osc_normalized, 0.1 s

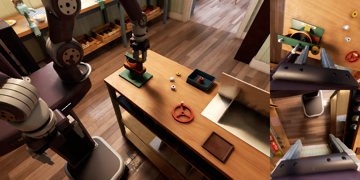R 286 -9 265, 0 0 -100, 0 100 0, 94. L 111 543 174, 0 0 -100, 99 10 0, 41. Base. Camera 579 22 693, -48 46 -75, 75 66 -7

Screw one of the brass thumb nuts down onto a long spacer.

[-0.002, -0.001, 0.001, 0.000, 0.000, 0.000, -1.00, 0.000, 0.000, 0.000, 0.000, 0.000, 0.000, 0.14, 0.000, 0.000, 0.000]
